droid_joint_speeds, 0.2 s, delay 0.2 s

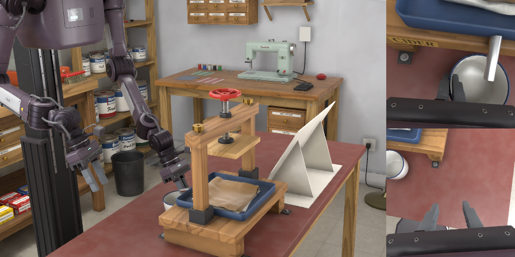R joints -27 4 13 109 -33 -56 10, 376 -260 905, 38 10 -92, 23 -97 0, 46. L joints 8 -6 -30 48 17 -31 19, 488 40 760, 48 -3 -88, 1 -100 3, 5. Torso joints 941. Base. Camera 1296 -1240 1476, -49 82 -30, 86 51 -4

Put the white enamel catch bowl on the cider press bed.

[0.00, 0.00, 0.00, 0.00, 0.00, 0.00, 0.00, 0.59, 0.01, 0.00, 0.01, -0.02, -0.01, 0.00, 0.00, 0.67, 0.000, 0.000, 0.000, 0.00]
